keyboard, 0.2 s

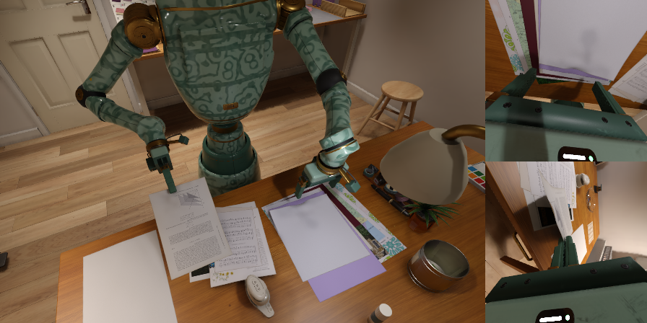R -228 584 496, 36 52 -78, 20 -86 -48, 2. L 205 601 501, -6 98 17, -94 0 -34, 109. Base. Camera 695, -2 69 72, 100 3 0

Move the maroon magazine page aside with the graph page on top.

R> a7 f32 w15 x2 L> a22 f6 s6 i1
